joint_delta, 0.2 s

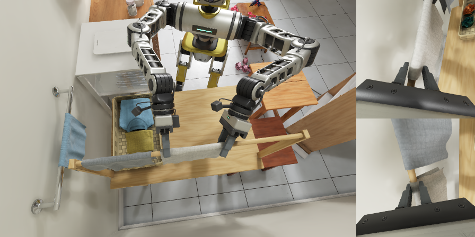R joints 110 5 -95 44 -97 48 -64, 725 -2 341, 80 29 -53, -49 -20 -85, 19. L joints 120 32 -106 76 83 -54 -29, 669 165 325, 78 -13 -61, -62 -25 -74, 36. Torso joints 282. Base. Camera 829 60 885, -38 -10 -92, -26 97 0

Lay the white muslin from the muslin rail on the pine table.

R500500500500500500500499 L501506498514493501511500
